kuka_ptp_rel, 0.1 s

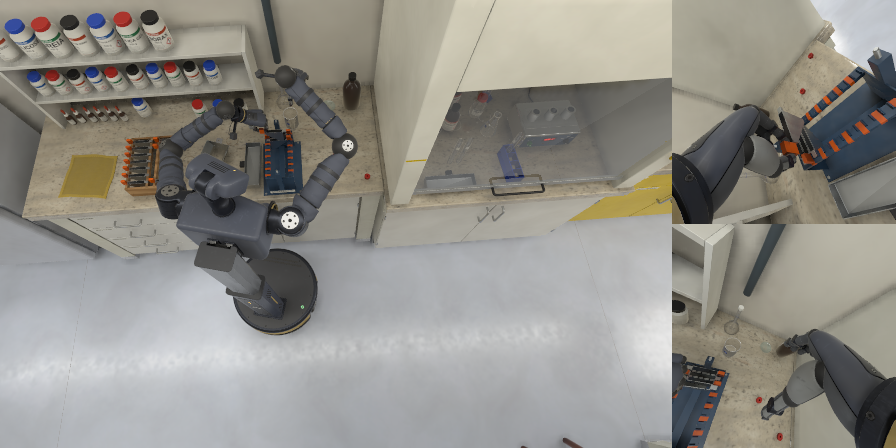R joints 106 28 -69 85 -109 98 -128, 599 -119 478, 0 0 -100, 100 0 0, 96, tips 15 -12 123, 21 106 124, 4 106 125, -13 107 122, -28 104 102. L joints 65 30 -52 105 70 -77 -17, 539 41 262, 23 4 -97, -26 97 -2, 9, tips 15 -28 124, 16 -60 126, 6 -44 64, -10 -42 58, -22 -42 52. Torso joints 838. Base. Camera -382 -475 1690, 35 7 -93, 18 -98 -1

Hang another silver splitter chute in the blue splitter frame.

R: PTP_REL {A1 -0.01, A2 0.07, A3 0.02, A4 0.06, A5 0.02, A6 0.00, A7 0.00}
L: PTP_REL {A1 -1.98, A2 0.28, A3 -0.62, A4 0.12, A5 -1.51, A6 1.91, A7 -0.51}
L: GRIP(0.0)
